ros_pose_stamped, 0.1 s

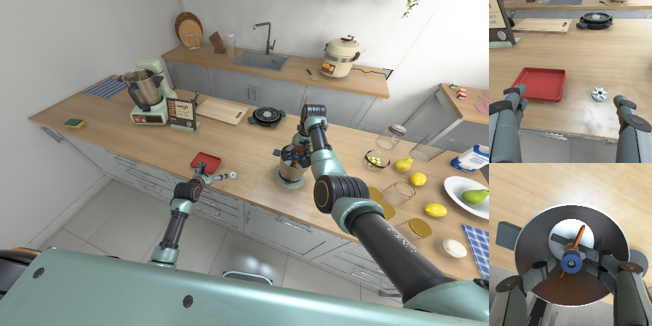R 661 -164 170, -1 0 -100, 21 -98 -1, 44, tips 0 -31 146, 12 30 147, -12 30 147. L 563 230 107, 81 -8 -57, -15 -99 -7, 126, tips 0 75 145, 12 -74 147, -12 -74 147. Base. Head 8 52. Camera 129 11 763, 61 9 -79, 14 -99 0
right_pose: {position: {x: 0.6607, y: -0.1636, z: 0.1703}, orientation: {x: -0.994, y: -0.105, z: 0.004, w: 0.003}}
right_gripper: {position: 0.0437}
right_thumb: {thumb_x: 0.0000, thumb_y: -0.0310, thumb_z: 0.1456}
right_index: {index_x: 0.0115, index_y: 0.0298, index_z: 0.1466}
right_middle: {middle_x: -0.0115, middle_y: 0.0299, middle_z: 0.1467}
left_pose: {position: {x: 0.5626, y: 0.2299, z: 0.1071}, orientation: {x: 0.883, y: -0.084, z: 0.462, w: 0.004}}
left_gripper: {position: 0.1261}
left_thumb: {thumb_x: 0.0000, thumb_y: 0.0751, thumb_z: 0.1454}
left_index: {index_x: 0.0115, index_y: -0.0741, index_z: 0.1465}
left_middle: {middle_x: -0.0115, middle_y: -0.0741, middle_z: 0.1465}
base: {forward: 0.0000, left: 0.0000, turn_left: 0.000}
head: {pan: 0.140, tilt: 0.907}

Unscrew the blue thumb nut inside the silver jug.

right_pose: {position: {x: 0.6615, y: -0.1634, z: 0.1700}, orientation: {x: -0.988, y: 0.156, z: 0.003, w: 0.003}}
right_gripper: {position: 0.0433}
right_thumb: {thumb_x: 0.0000, thumb_y: -0.0307, thumb_z: 0.1462}
right_index: {index_x: 0.0115, index_y: 0.0297, index_z: 0.1466}
right_middle: {middle_x: -0.0115, middle_y: 0.0298, middle_z: 0.1467}
left_pose: {position: {x: 0.5626, y: 0.2300, z: 0.1072}, orientation: {x: 0.883, y: -0.084, z: 0.462, w: 0.004}}
base: {forward: 0.0000, left: 0.0001, turn_left: 0.000}
